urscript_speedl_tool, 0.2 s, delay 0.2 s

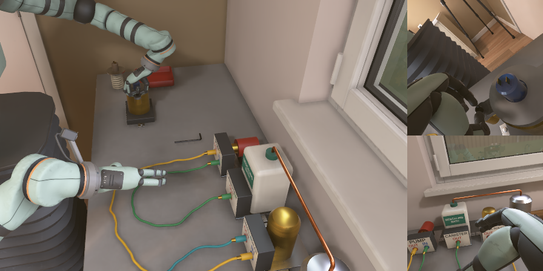R -127 506 503, 21 61 76, 97 -2 -25, 81, tips 13 -10 103, 18 89 104, 3 90 105. L -223 637 997, 0 100 0, 90 0 43, 5, tips 14 -27 91, 15 -53 92, 6 -37 62. Base. Camera 751, 1 63 78, 100 -1 0

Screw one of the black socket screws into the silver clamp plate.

speedl(in_tool([0.002, -0.002, 0.001, 0.00, 0.00, 0.00]), a=5) # right
rq_move(0) # right
set_thumb([0.000, 0.000, 0.000]) # right
set_index([0.000, 0.000, 0.000]) # right
set_middle([0.000, 0.000, 0.000]) # right
speedl(in_tool([0.005, 0.004, -0.003, 0.01, 0.02, -2.00]), a=5) # left
rq_move(239) # left
set_thumb([0.000, 0.000, 0.000]) # left
set_index([0.000, 0.000, 0.000]) # left
set_middle([0.000, 0.000, 0.000]) # left
set_base([0.000, 0.000, 0.00])
